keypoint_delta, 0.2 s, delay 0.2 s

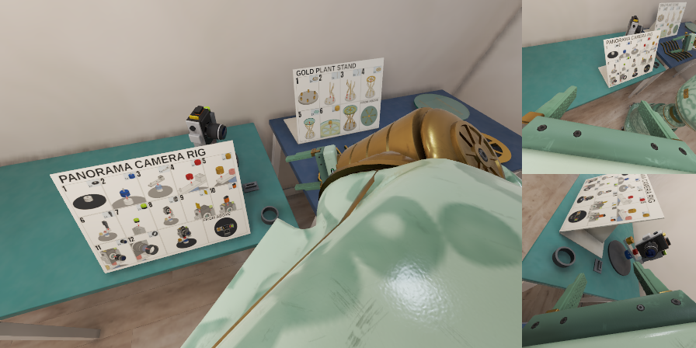R 99 451 374, -87 45 19, -34 -84 43, 84. L -539 209 -72, 23 65 72, 94 2 -33, 110. Base. Head -54 50. Camera 620, 0 77 64, 100 0 0

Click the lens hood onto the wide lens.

R489529442516514489542559557 L500500500 B500500500
